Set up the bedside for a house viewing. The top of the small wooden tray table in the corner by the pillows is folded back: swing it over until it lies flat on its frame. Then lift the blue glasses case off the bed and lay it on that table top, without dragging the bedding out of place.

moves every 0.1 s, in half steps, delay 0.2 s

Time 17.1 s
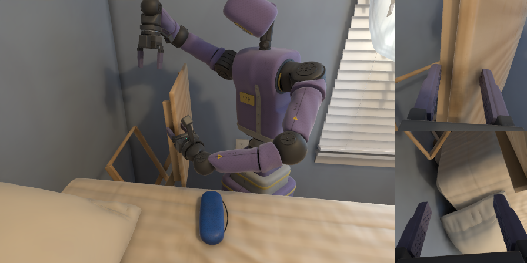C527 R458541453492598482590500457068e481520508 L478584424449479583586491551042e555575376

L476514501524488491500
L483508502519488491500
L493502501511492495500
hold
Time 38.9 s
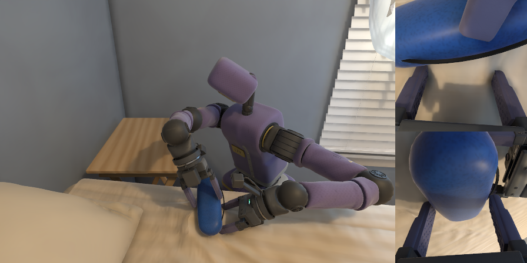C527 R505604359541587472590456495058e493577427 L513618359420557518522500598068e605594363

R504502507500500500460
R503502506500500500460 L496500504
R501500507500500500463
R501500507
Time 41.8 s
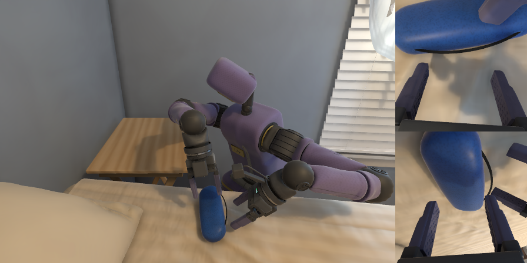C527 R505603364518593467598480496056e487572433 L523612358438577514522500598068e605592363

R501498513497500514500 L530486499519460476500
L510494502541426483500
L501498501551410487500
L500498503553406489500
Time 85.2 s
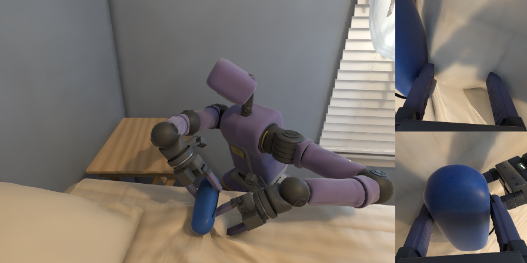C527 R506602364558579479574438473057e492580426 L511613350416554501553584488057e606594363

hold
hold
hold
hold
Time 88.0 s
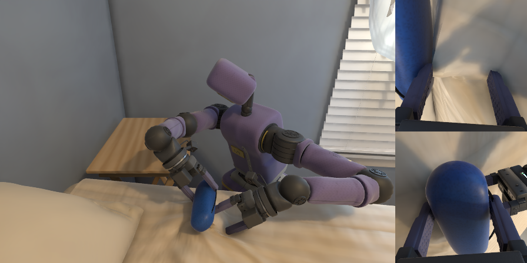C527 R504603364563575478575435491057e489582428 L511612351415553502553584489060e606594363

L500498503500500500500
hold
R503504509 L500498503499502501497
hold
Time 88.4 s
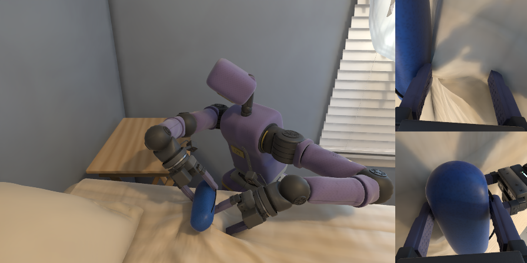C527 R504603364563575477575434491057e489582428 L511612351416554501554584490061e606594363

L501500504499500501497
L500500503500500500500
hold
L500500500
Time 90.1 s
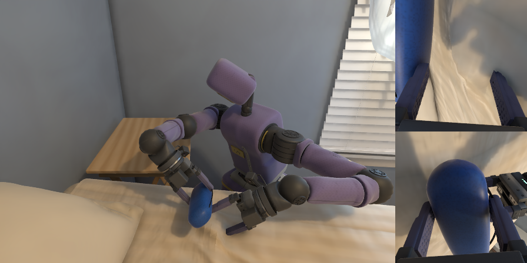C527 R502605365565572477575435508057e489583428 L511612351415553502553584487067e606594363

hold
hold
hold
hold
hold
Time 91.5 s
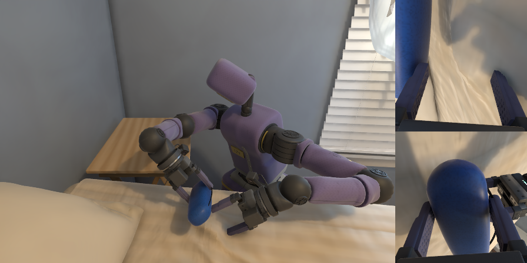C527 R501604366564573478576435507057e487583429 L512611351415553502552584487068e606594364

R476484553515530507500 L528466504
R473486559515532507500 L530460502
R471486563515532507500e463482563 L528456501
R467488567515532507500 L525452501
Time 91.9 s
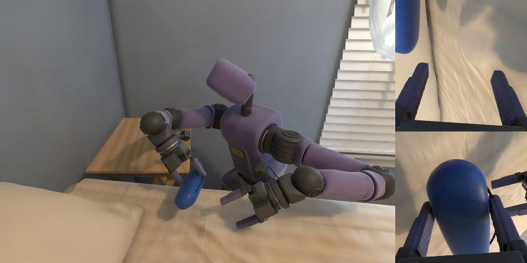C527 R496600376555579474579440485057e475582440 L518605351415553502552584487068e610594367

R463490571517532506500 L521450502
R463492574517532506500 L516452502
R461494578517532509500 L511456500
R461494581517532509500 L507464502
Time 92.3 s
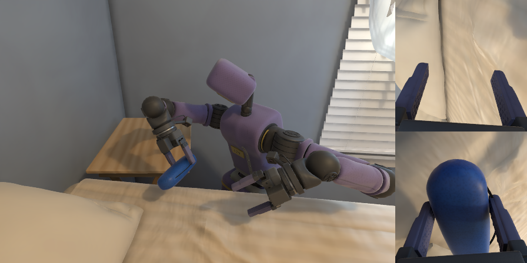C527 R488598391544585471575447459057e467579456 L523594351415553502552584487068e612594368

R460496582515532507500 L503480503
R458498584515532507500
R458502584517532509500e501494568 L500498503
R460502582517532509500
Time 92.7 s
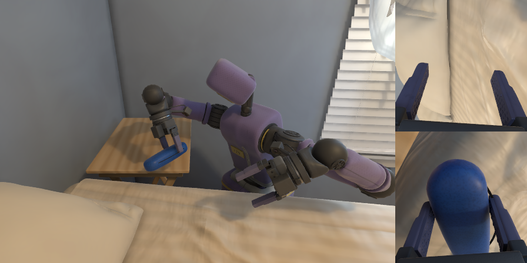C527 R479598409531591472564458436057e464577471 L525588351415553502552584487068e610593367

R460504582518532508500
R460508582518532508500
R461510578517532509500
R463510574517532509500
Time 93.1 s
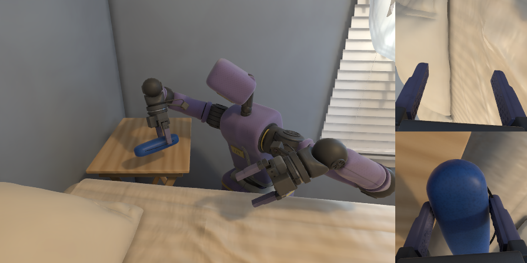C527 R470599427519596478548471417057e465577486 L524588351415553502552584487068e610593367

R466514571517532509500
R467518567515534507500
R470520561515534507500
R472522554517532509500
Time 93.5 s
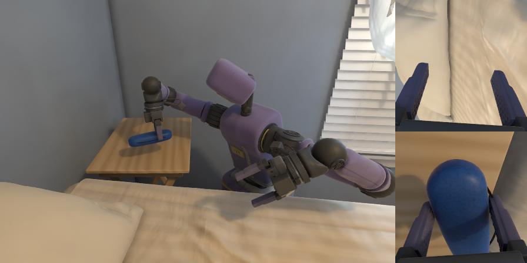C527 R462602443508599486527485405057e467580498 L524588351415553502552584487068e610593367

R476526547517530509500
R479528542515528507500
R485530531510516505500
R490530521
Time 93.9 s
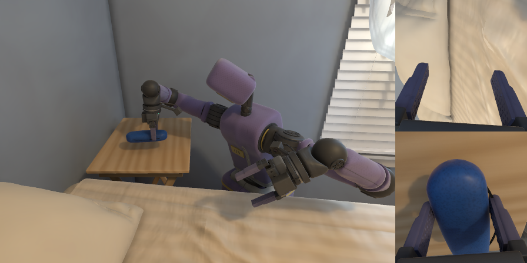C527 R456608454500600497503497400057e469584504 L524588351415553502552584487068e610593367

R495518510
R500504503
hold
R501498501
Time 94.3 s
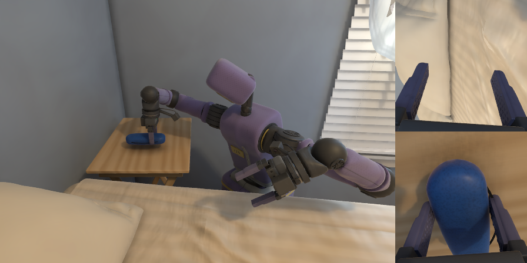C527 R454613458499600500499500400057e471586508 L524588351415553502552584487068e610593367

hold
hold
L503498500
R501498499
L503498500
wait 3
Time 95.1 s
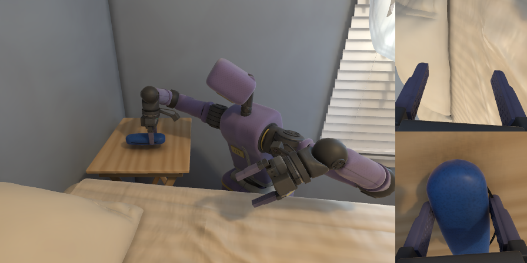C527 R454613457499600500499500400057e471586507 L525588351415553502552584487068e610593367

R501504501
R501508501
R501510501
R503510500
R503508500
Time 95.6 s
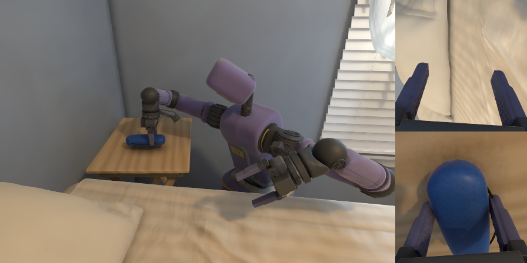C527 R454615457499600500499500400057e471587508 L525588351415553502552584487068e610593367

R501508501
R501508501
R501508501
R501506501
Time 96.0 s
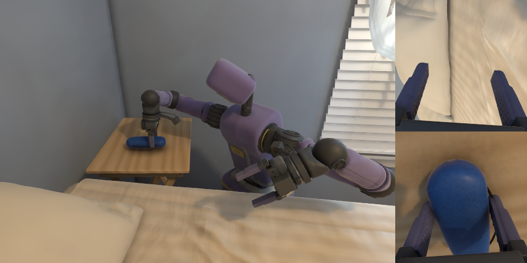C527 R454617457499600500499500400057e471588508 L525588351415553502552584487068e610593367

R501504501
R501504501
R501504501
R501502501
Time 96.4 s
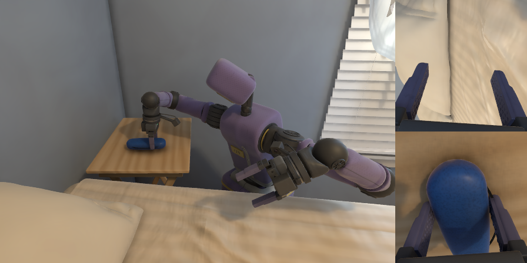C527 R454619457499600500499500400057e471588509 L525588351415553502552584487068e610593367

R501502501
R501504501
R501506501
R501498501500500500500
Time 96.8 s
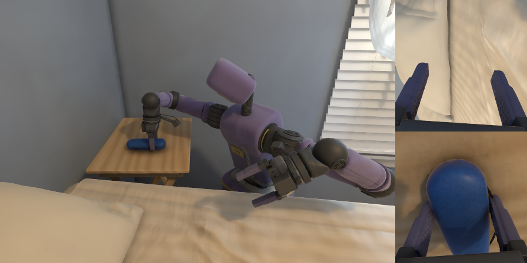C527 R454619457498600500499500400057e471588509 L525588351415553502552584487068e610593367

hold
hold
hold
hold
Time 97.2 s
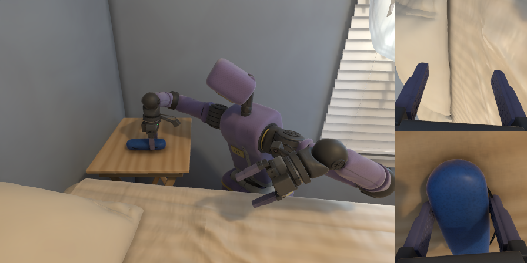C527 R454619457498600500499500400057e471588509 L525588351415553502552584487068e610593367

hold
R501500501499500499511
hold
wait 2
R501498501
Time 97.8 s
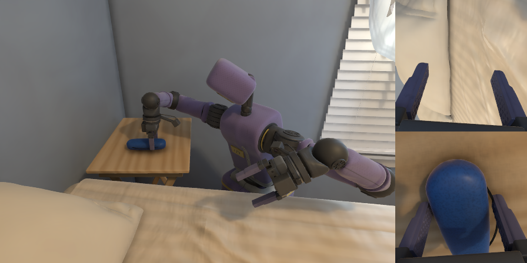C527 R454620457499600499499499400068e471589509 L525588351415553502552584487068e610593367

R503486500
R503470500
R502456496499500501500
R500446492496500507500
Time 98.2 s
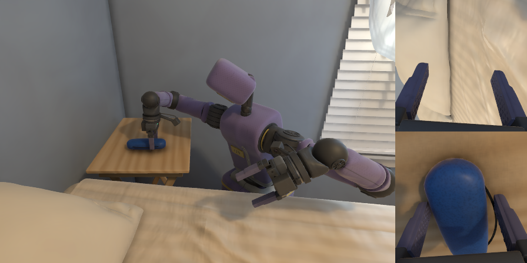C527 R454618457499600499499499400068e471588509 L525588351415553502552584487068e610593367

R502440487491500511500
R502434482488500517500
R503438480487500518500
R503444480487500515500
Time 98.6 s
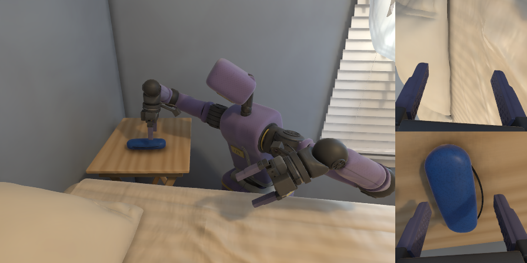C527 R454605455492600495499494400068e470585506 L525588351415553502552584487068e610593367

R502464487491500508500
R502488496
hold
hold
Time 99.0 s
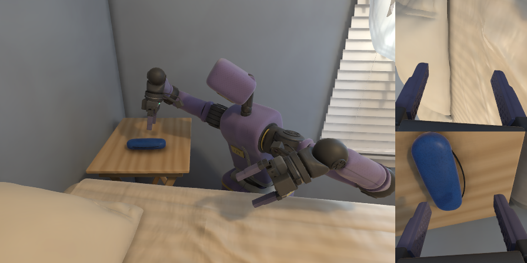C527 R454596451483598487500487401068e470580503 L525588351415553502552584487068e610593367

hold
hold
hold
hold
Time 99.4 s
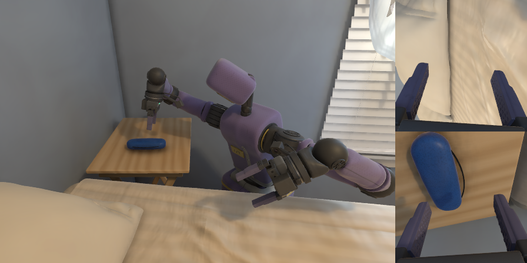C527 R454596451484598487500487401068e470580503 L525588351415553502552584487068e610593367

hold
hold
hold
hold
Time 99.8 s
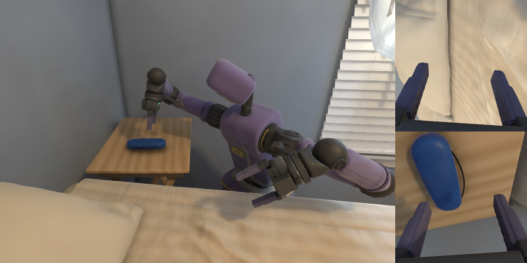C527 R454596451484598487500487401068e470580503 L525588351415553502552584487068e610593367

done
